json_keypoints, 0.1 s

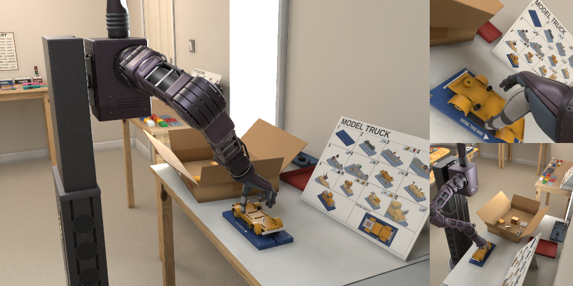R 336 -297 69, 0 5 -100, 100 2 0, 69, tips 12 -2 105, 20 80 105, 5 80 105, -9 34 55, -18 33 50. Base. Camera -217 -1262 575, 39 88 -28, 91 -41 -1
{"arm": {"points": [336.7, -303.4, 188.7, 291.7, -297.8, 69.0, 380.7, -296.4, 68.8], "thumb": [12.1, -1.5, 104.8], "index": [20.0, 80.2, 105.3], "middle": [5.3, 80.0, 105.0], "ring": [-8.6, 33.8, 55.3], "little": [-18.3, 32.7, 50.3]}, "base": [0.0, 0.0, 0.000]}

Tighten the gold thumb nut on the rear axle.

{"arm": {"points": [336.5, -287.5, 198.3, 302.9, -286.7, 78.3, 369.2, -277.4, 78.5], "thumb": [13.1, 8.4, 104.8], "index": [20.0, 68.3, 105.3], "middle": [5.3, 68.1, 105.0], "ring": [-8.6, 33.8, 55.1], "little": [-18.1, 32.7, 50.5]}, "base": [0.1, 0.0, 0.000]}
